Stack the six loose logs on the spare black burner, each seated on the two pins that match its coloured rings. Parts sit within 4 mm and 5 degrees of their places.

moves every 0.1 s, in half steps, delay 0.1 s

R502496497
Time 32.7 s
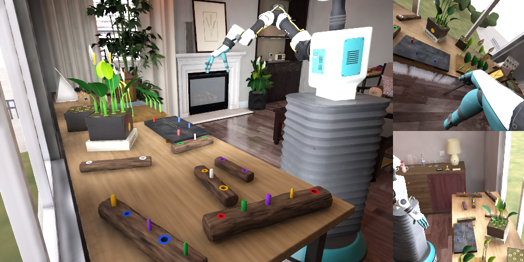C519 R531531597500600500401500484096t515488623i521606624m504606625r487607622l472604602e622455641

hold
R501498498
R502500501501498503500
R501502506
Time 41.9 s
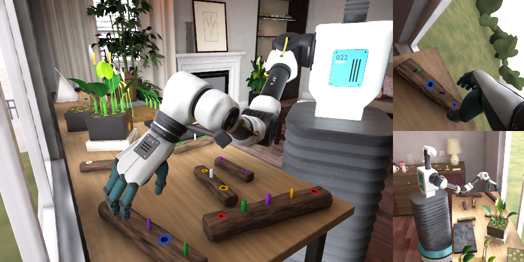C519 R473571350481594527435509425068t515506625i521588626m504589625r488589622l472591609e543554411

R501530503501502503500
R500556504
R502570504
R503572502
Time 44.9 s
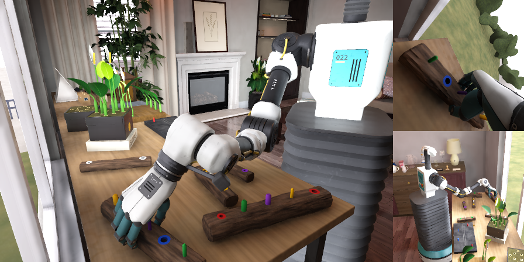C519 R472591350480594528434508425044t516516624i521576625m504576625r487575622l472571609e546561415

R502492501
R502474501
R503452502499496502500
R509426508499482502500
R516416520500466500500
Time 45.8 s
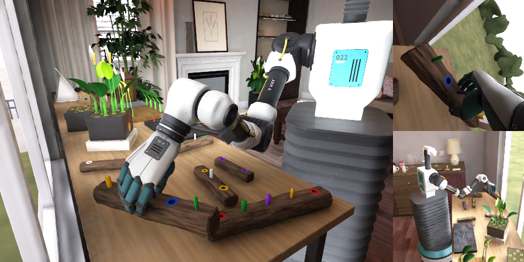C519 R476573355473594521458508410044t515517624i521576625m504576626r488571621l472571609e543562420

R535464534501446498500
R537466535500446500500t501531492i500481496m501489497r500497500
R537470535500444500500
R537474538501444498500
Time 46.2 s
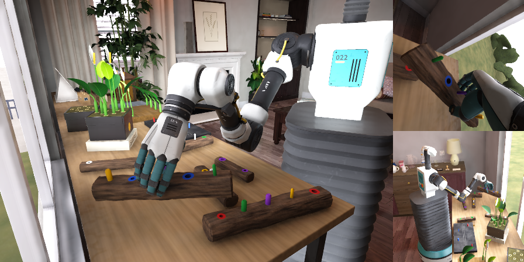C519 R482566361467594509495508400044t515517624i521576625m504576626r488569621l472571609e537565429

R537478538501446498500
R540480537501446498500
R540482537501446498500
R542484539501446498500
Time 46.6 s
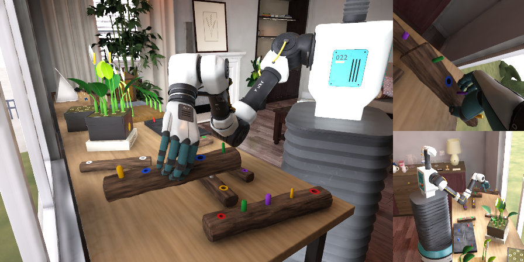C519 R489563368465594497533509406044t515517624i521576625m504576626r488569621l472571609e528565441

R540486537501448498500
R540488535501450498500r500496499
R532492528501460498500
R525494521499472497500
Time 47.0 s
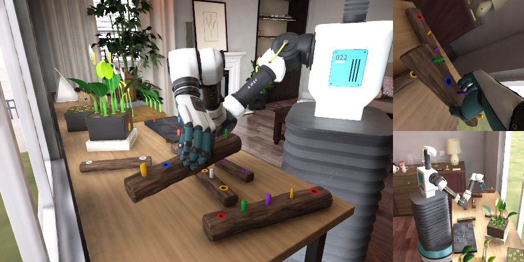C519 R497560375469594485565510424044t515517624i521576625m504576626r487569621l472571609e520561454

R517494511499484497500
R508496505500492500500
hold
hold
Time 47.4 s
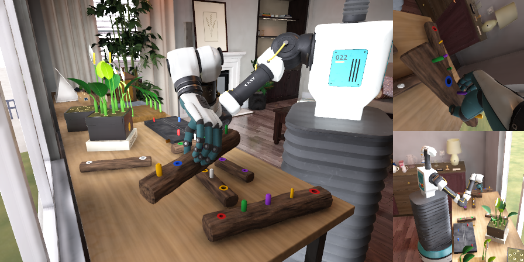C519 R500560377472594481575509434044t515517624i521576625m504576626r487569621l472571609e517559458

R503494502
hold
hold
B499499500
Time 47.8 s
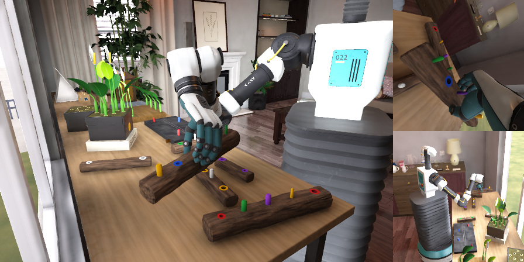C519 R500560377472594481575509434044t515517624i521576625m504576626r487569621l472571609e517559458

B497498501
B494496502
R503494502 B491493502
B488490503
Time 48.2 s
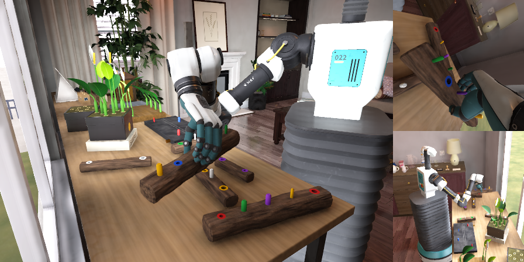C519 R500560379472594481575509435044t515517624i521576625m504576626r487569621l472571609e517559460

B484488503
B481486504
B478484505
B476482506
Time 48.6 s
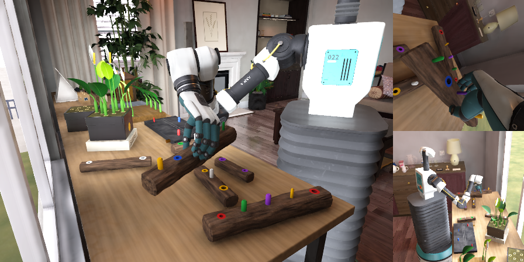C519 R499560386472594480576509435044t515517624i521576625m504576626r487569621l472571609e516559467

B473479507
B470477507
B468475508
B466474508
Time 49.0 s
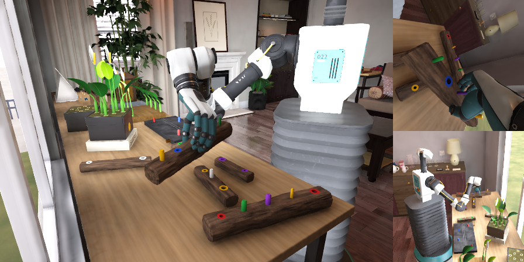C519 R498560398472594480577509437044t515517624i521576625m504576626r487569621l472571609e513559478

B464472509
Rm500488496r501496499 B461471509
B460470510
B458468510
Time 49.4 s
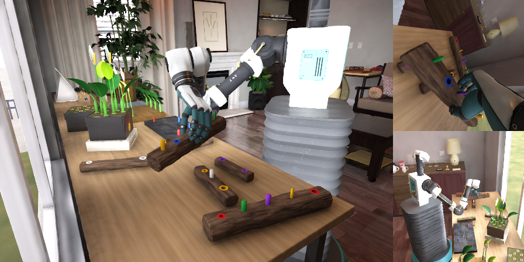C519 R496560413473594479579509439044t515517624i521576625m504576625r488569621l472571609e509559493

B458467510
B456466510
B455465511
B455466511
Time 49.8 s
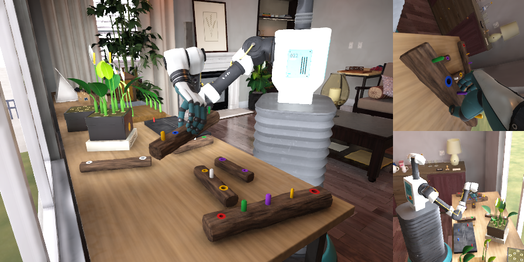C519 R493560431474594478580509441044t515517624i521576625m504576625r488569621l472571609e504559511

B454465511
B454465511
B454465511
B455465511
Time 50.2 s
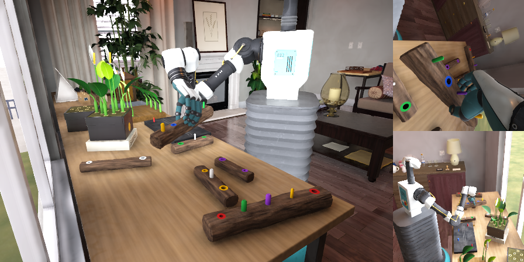C519 R490560451474594478582509444044t515517624i521576625m504576625r488569621l472571609e498559531

B455465511
B456466511
B456467510
B458468510
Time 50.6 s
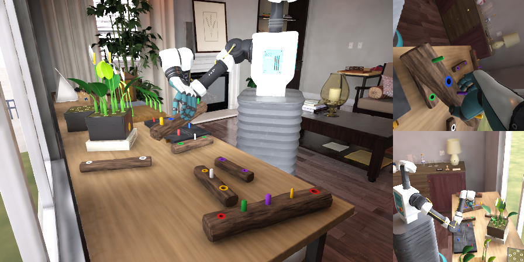C519 R486560469475594477584509446044t515517624i521576625m504576625r488569621l472571609e492559550

B460469510
B461470510
B463472509
B464473508
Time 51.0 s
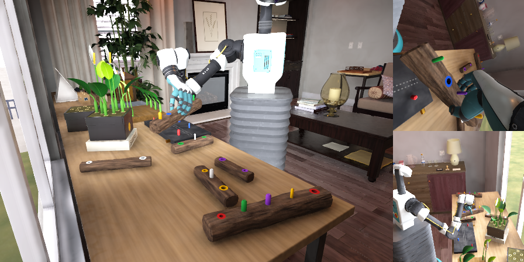C519 R482560486476594476585509449044t515517624i521576625m504576625r488569621l472571609e485559567

B467475508
B469476507
B472478507
B474480506
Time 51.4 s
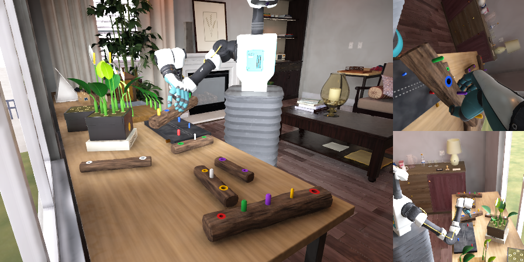C519 R477560501476594475587509451044t515517624i521576625m504576625r488569621l472571609e478559583

B477483506
B480485505
B484488504
B486490503
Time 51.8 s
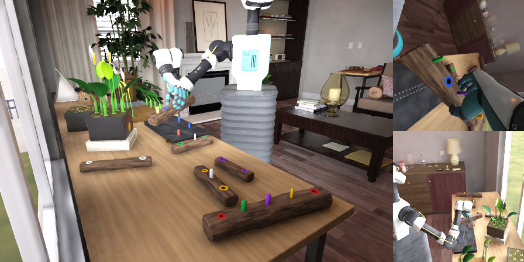C519 R475560509476594475587509452044t515517624i521576625m504576625r488569621l472571609e475559590

B489492502
B492494502
B496497501
hold
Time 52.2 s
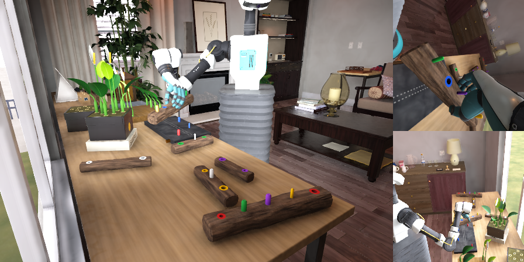C519 R474560513477594475588509453044t515517624i521576625m504576625r488569621l472571609e473559595

Rt502531492i499482496r501495498
hold
hold
hold
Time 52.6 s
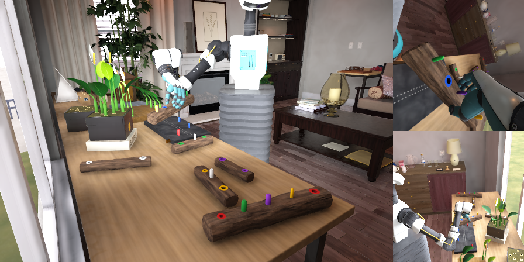C519 R474560512477594475588509453044t516516624i521576625m504575625r488568621l472571609e473559595

R507496512497492501500
R513500520494482498500
R518504531490470496500
R522506540487462494500
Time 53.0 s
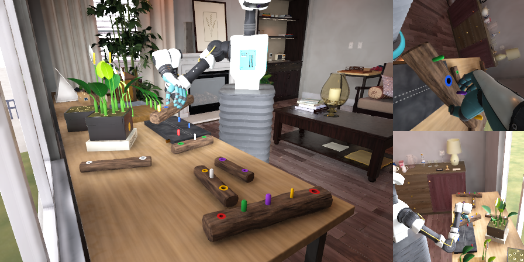C519 R476561515479593471591507460044t517516624i521576625m504575625r488568621l472571609e471558599

R525508547485454493500
R526508548488450492500
R528506549493448493500t499531491r500497499
R530506550496448495500
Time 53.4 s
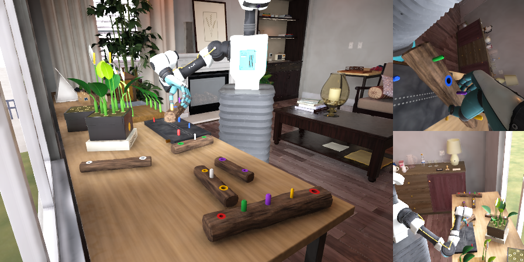C519 R481563523495591459600501490044t517516624i521576625m504575625r488568621l472571609e461548615

R527506555500450500500
R525508561502448501500
R523510560500450500500
R521512556498454499500
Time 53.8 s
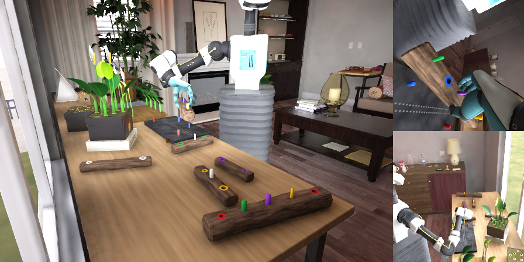C519 R487566534511591459597500526044t516516624i521576625m504575625r488568620l472571609e458542620

R518512547498462499500
R515510533501472498500
R508504517
R504498505500496500500
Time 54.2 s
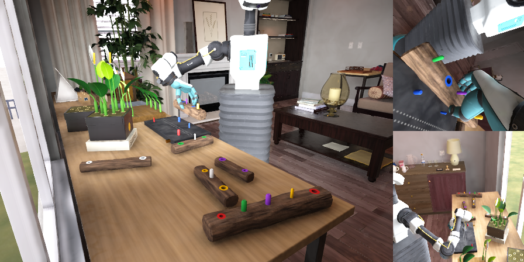C519 R490569543522590462587499548044t516516624i521576625m504575625r488568620l472571609e457540623

hold
hold
hold
R488504492501500503500
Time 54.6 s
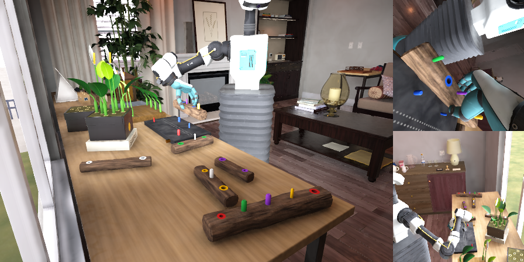C519 R490569543522590462587500549044t516516624i521576625m504575625r488568620l472571609e457540623

R475514484501502503500
R471524482501502503500t499531492
R480528487501502503500
R490518494
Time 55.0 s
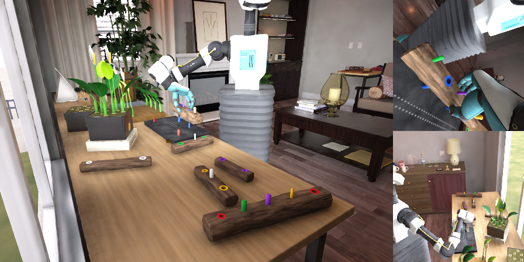C519 R485573540520591463588501548044t515516624i521575625m504575625r488568620l472571609e459545620

hold
R502496501499500502500
hold
hold
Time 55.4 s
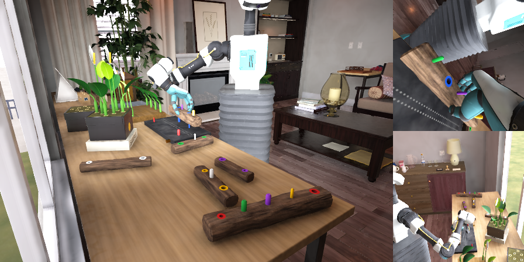C519 R484575540519591462588501548044t515516624i521575625m504575625r488568620l472571609e461548619

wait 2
R504496500498500499500
R503500499
R502504501
R502508501
R503508502
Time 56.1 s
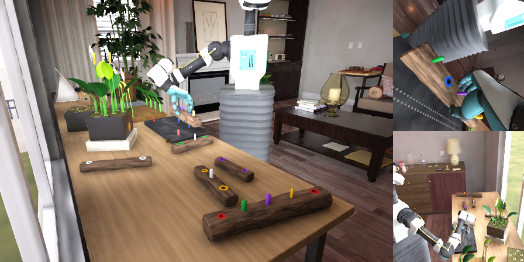C519 R484576539520590462588501548044t515516624i521575625m504575625r488568620l472571609e461548619

R503508502
R502506501
R502506501
R502506501
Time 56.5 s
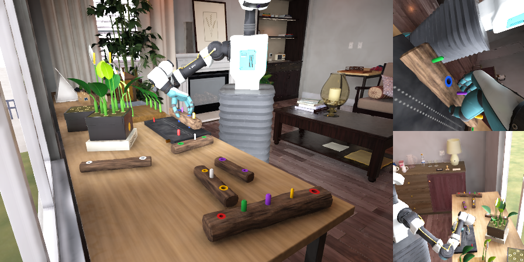C519 R484579539520590462588501548044t515516624i521575625m504575625r488568620l472571609e462550619

R502508501
R502508501
R503508502
R503508502
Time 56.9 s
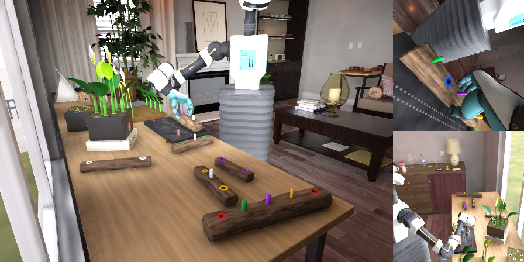C519 R484581539520590462588501548044t515516624i521575625m504575625r488568620l472571609e463551619

R502506501
R502504501
hold
hold
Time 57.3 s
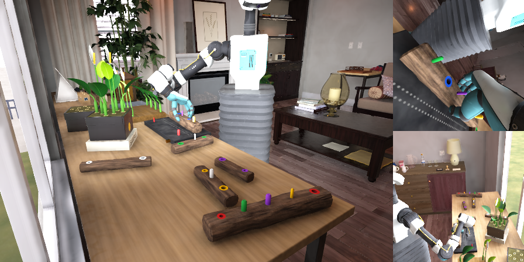C519 R484583539520590462588501548044t515516624i521575625m504575625r488568620l472571609e464552620

R502496501
hold
Rt501532492i500483497m501488496r501497500
hold
hold
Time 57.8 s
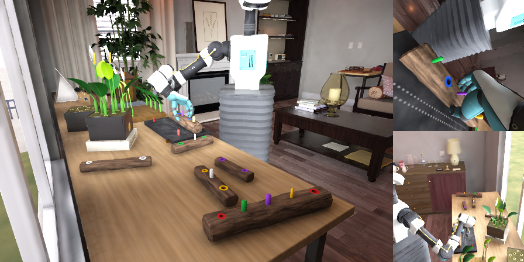C519 R484583539520590462588501548044t515516624i521575625m504575625r488568620l472571609e464552620

hold
R503498499t500521496i499489498m500492497r500498499
R503496499t500505500i500497500m500498500r500499500
R503494499t500499500i500502500m500502500r500502500l500502500
R502492501t500497500i500504500m500504500r500504500l500504500
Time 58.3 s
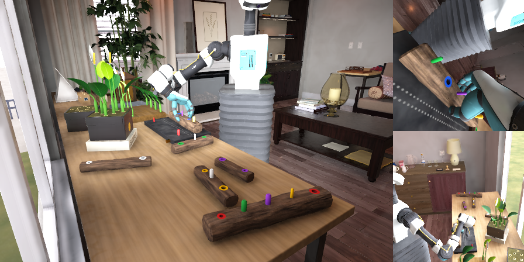C519 R484583539520590462588501548046t515515625i521575626m504575625r488568620l472571609e464552619

R502490501t500494500i500506500m500507500r500510501l500509500
R503486502t500491499i500510499m500510500r500514501l500514500
R503476502t500494499i500507499m500506500r500513501
R502468501t500498500i500503500
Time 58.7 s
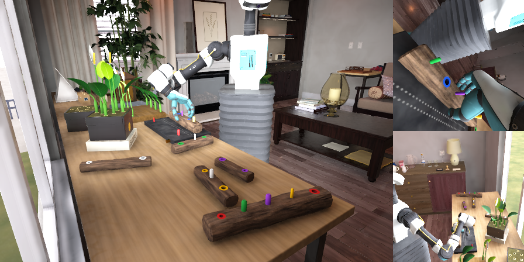C519 R484582539520590462588501548059t515509625i521582626m504583625r488578621l472581609e463552619

R502466501t500501500l500502500
R503472499l500502500
R503482499t500501500l500501500
Rt500501500
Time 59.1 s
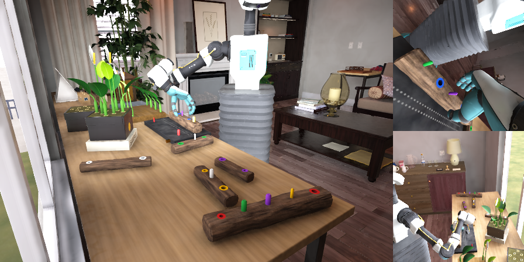C519 R484576539520590462588501548064t515507624i521585626m504586625r488585622l472588609e461548619

hold
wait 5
R509492494500508500500t500495500i500505499m500505500r500505500l501502500
R516486482501518498500
R526476467504532498500i500504500l500502499
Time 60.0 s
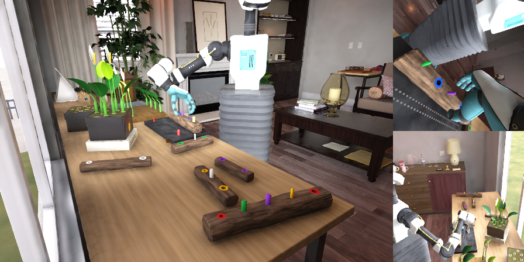C519 R485575539519590461589501546065t515507624i521586626m504587625r488586622l472589609e461548619

R535470453504542498500l500503499
R545468436505550496500
R552468422506554494500
R558468409505556492500
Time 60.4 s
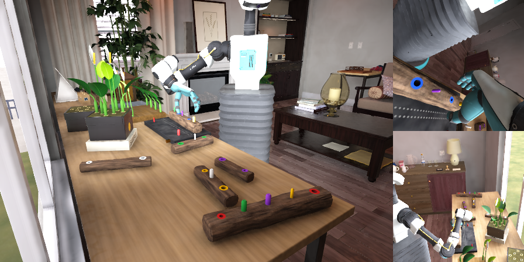C519 R492570528509591460599498516073t515503624i521590626m504590625r488590622l473592608e468557609

R560470398505556492500
R561474394505550492500
R560478391504546493500
R559486388503542492500
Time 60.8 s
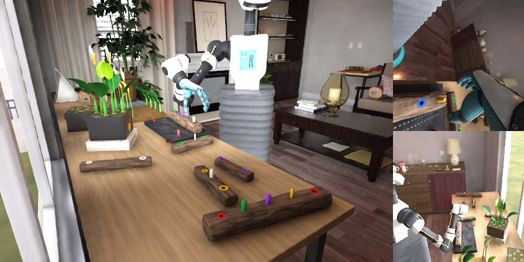C519 R501565509501593462598492483073t515503624i521590626m504590625r488590622l473593608e487569590

R558492387503538492500
R557496385503532492500
R555500383502526494500
R553506384500522493500
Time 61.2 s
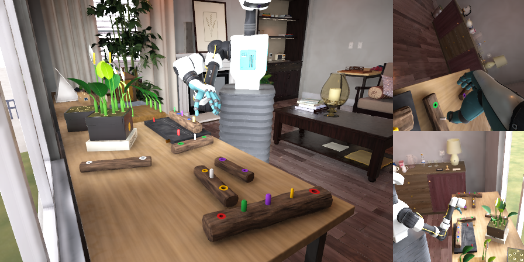C519 R512564486498594465589486457073t515503624i521590626m504590625r488590622l473593608e514569567

R550510385500518493500
R546514391499512494500
R540514400498506496500
R531514422498502496500
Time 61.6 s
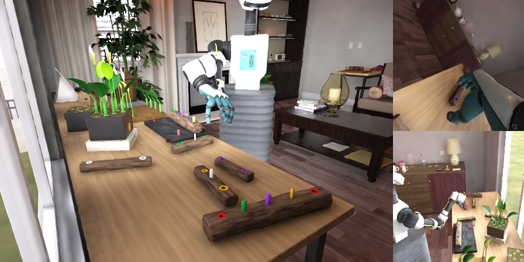C519 R522566463499594467582482446073t515503624i521590626m504590625r488590622l473593608e527559554

R520512446
R510508473
hold
R500498500498500499500
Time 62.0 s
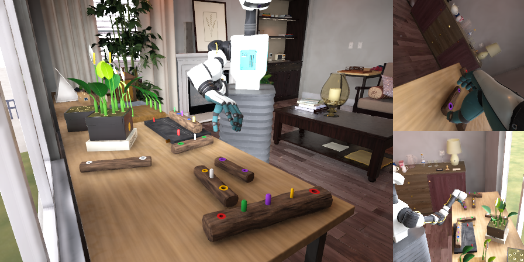C519 R526568450500594467581480445073t515503624i521590626m504590625r488590622l473593608e528551548

R501498503
hold
B500501499
B502505497
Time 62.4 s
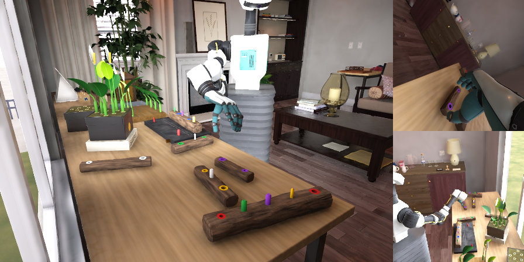C519 R526568450501594466581480445073t515503624i521590626m504590625r488590622l473593608e528551549

B505511494
B508518491
B510524488
B512530484
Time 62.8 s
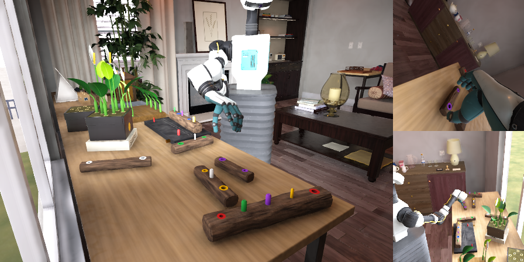C519 R527568449500594466580479444073t515503624i521590626m504590625r488590622l473593608e531551547

B515535481
B518540478
B520546476
B522551473
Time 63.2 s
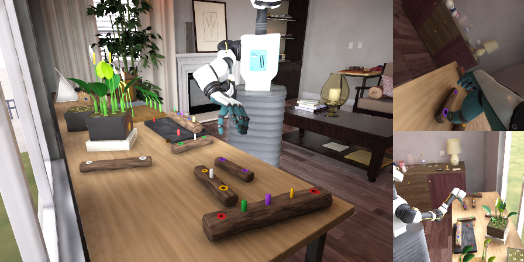C519 R530568442499594466577479440073t515503624i521590626m504590625r488590622l473593608e539551540

B524555471
B526558468
B527561467
B529564465
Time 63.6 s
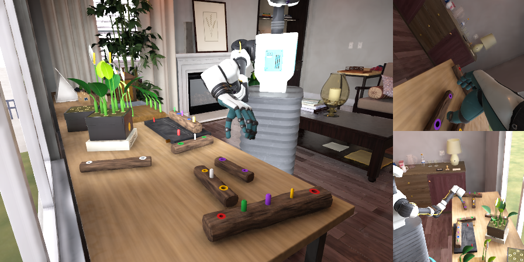C519 R535568431496594466572480434073t515503624i521590626m504590625r488590622l473593608e552551528

B530566464
B531569463
B531570463
B531571462
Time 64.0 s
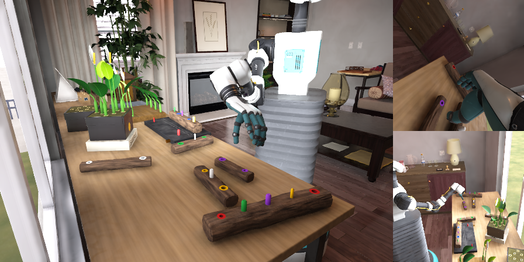C519 R539568417492594467565480427073t515503624i521590626m504590625r488590622l473593608e566551512

B531570462
B531569462
B531569462
B530567464
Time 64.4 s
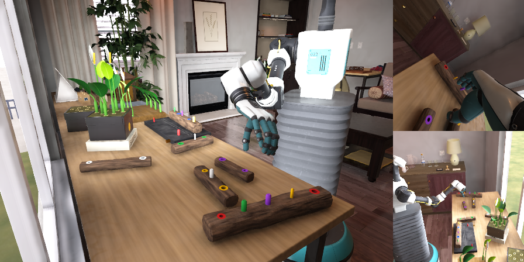C519 R543568403489594468557479420073t515503624i521590626m504590625r488590622l473593608e579551494

B529566465
B528562467
B526559468
B525555470
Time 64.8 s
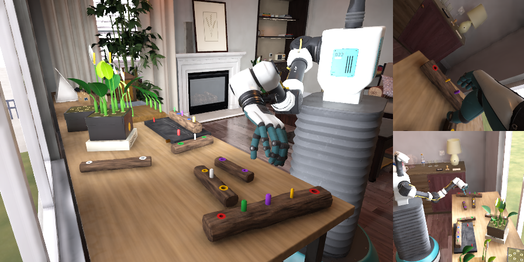C519 R544568388485594469548480415073t515503624i521590626m504590625r488590622l473593608e590551476

B523551472
B520546475
B517542478
B516537480
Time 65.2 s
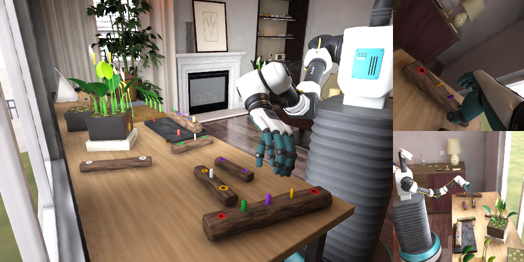C519 R544569377483594471541480411073t515503624i521590626m504590625r488590622l473593608e597551460

B513531483
B511525487
B508519490
B505512493
